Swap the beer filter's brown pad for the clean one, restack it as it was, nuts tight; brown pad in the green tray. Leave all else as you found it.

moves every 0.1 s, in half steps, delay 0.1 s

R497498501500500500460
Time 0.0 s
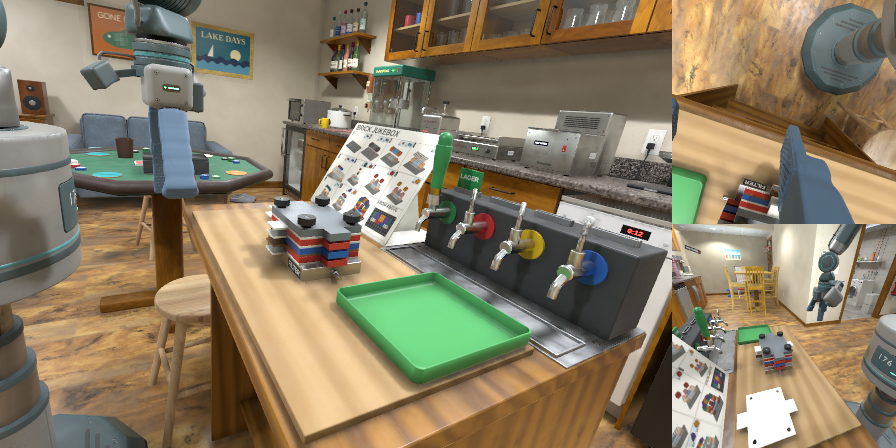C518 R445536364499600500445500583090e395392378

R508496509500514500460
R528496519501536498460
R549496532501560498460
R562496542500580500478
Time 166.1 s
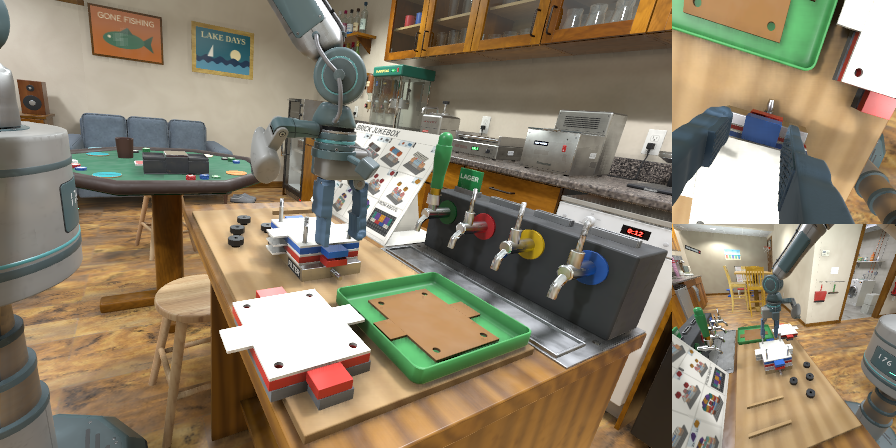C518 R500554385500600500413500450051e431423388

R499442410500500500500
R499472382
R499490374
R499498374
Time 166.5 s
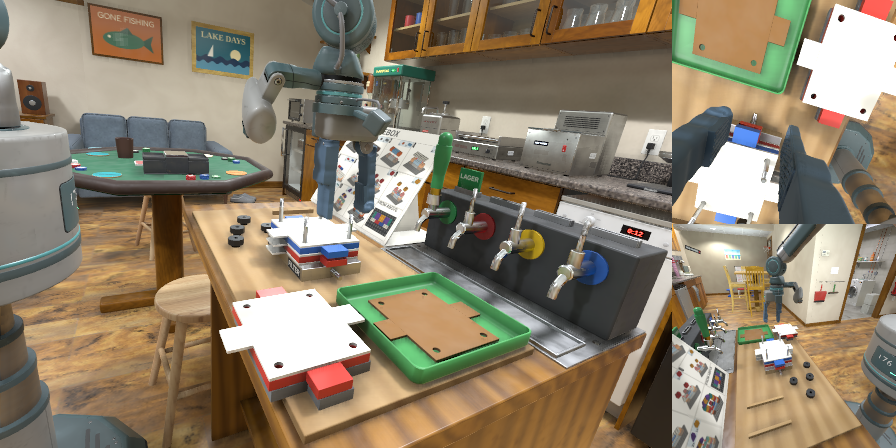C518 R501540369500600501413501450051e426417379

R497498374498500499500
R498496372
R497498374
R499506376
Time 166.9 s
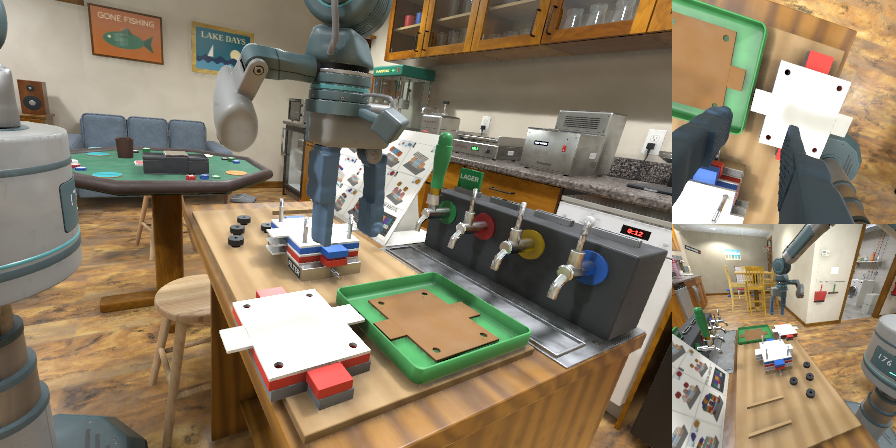C518 R501540338500600501413501450051e426423362

R498522384
R499562422
R499596462
R499594491
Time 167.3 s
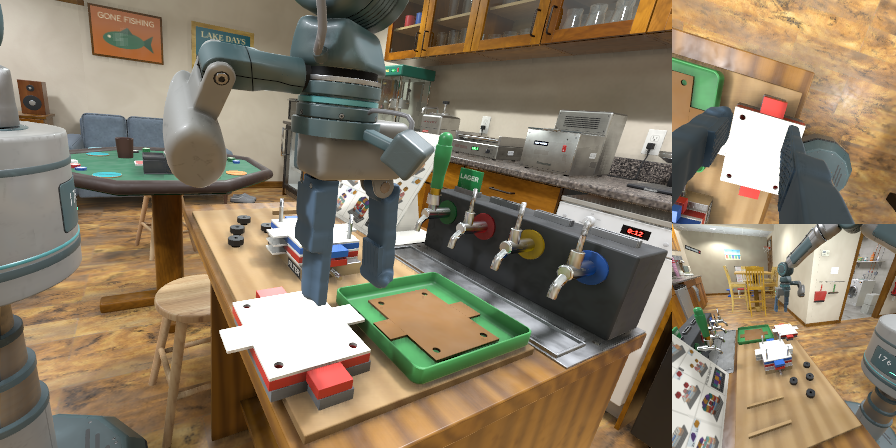C518 R501550317500600501413501450051e430436351

R498564499
R497530503
hold
hold
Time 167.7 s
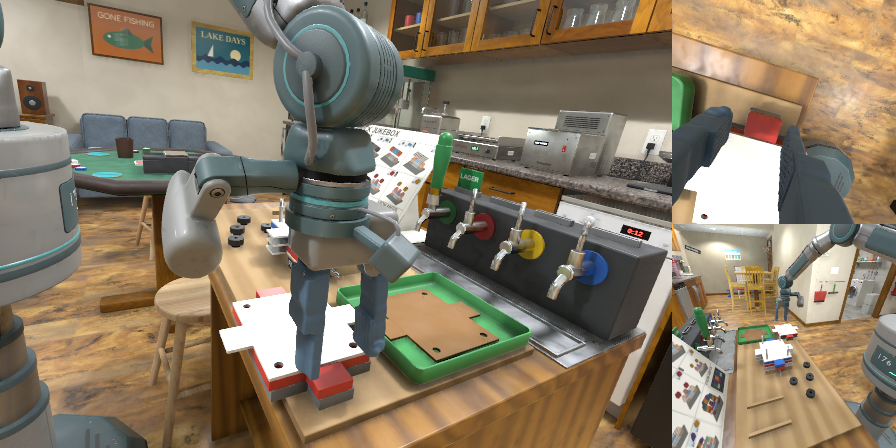C518 R501562316500600501413500450051e432441350

hold
R498512499
R498528499
R497536501
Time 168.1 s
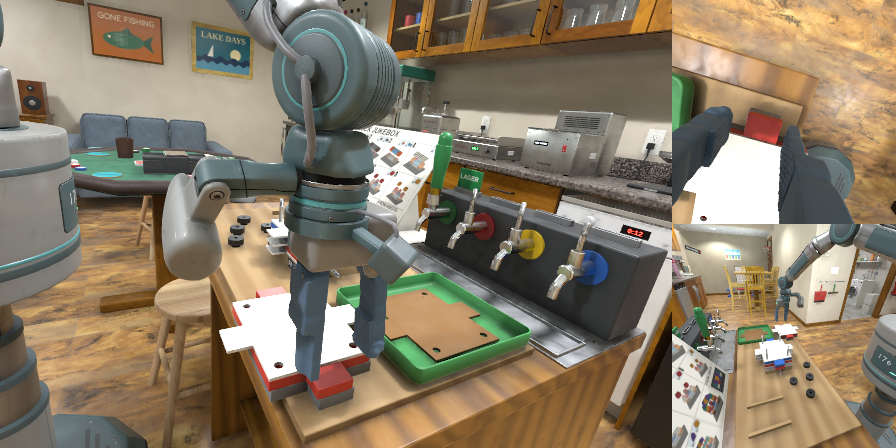C518 R501564316500600500413500450051e432444349

R499532502
R501522503
R503512503
hold
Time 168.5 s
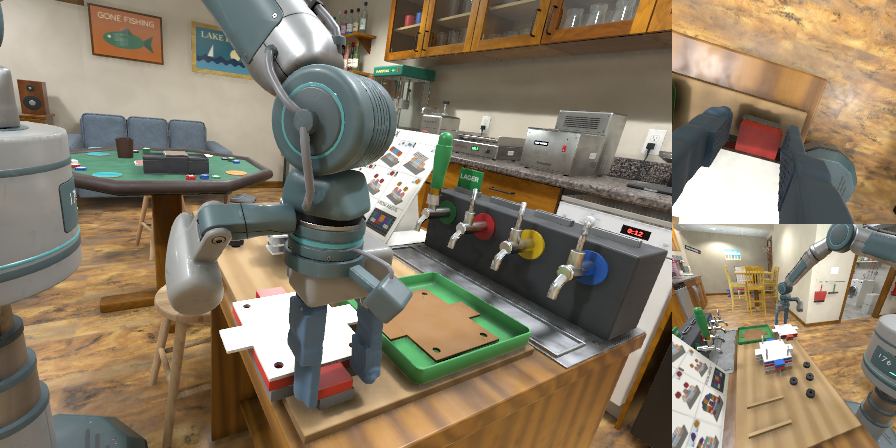C518 R502571316500600500413500450051e434447349

hold
R497496501500500500460
R497496501500500500460
R497498501500500500460
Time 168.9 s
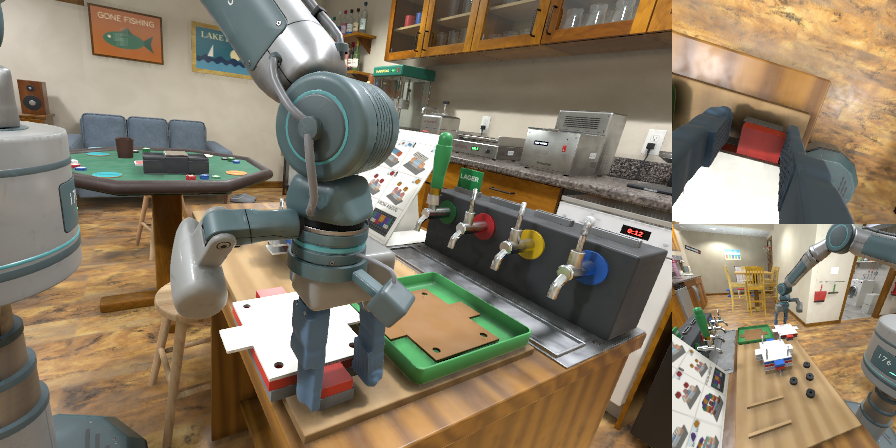C518 R502571317500600500413500450050e434448349

R497498501500500500460
R497498501500500500490
R496498501500500500490
R496498501500500500490
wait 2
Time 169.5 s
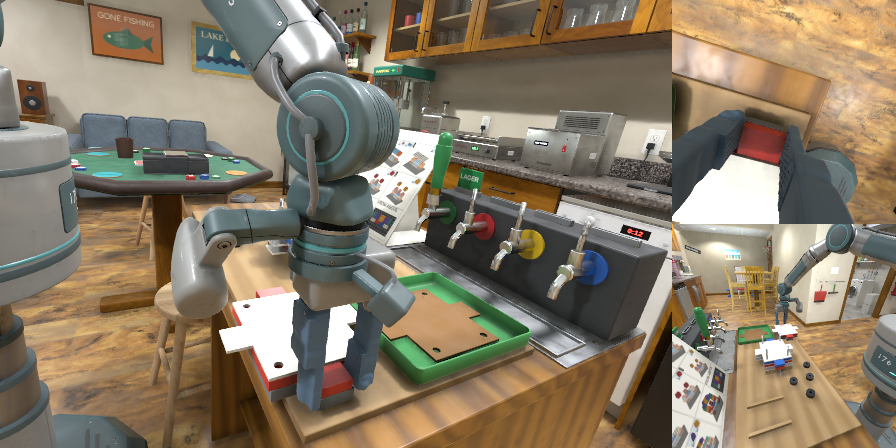C518 R502571317500600500413500450039e434448349

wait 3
R498484499
R497468501
R497436501
R497408503
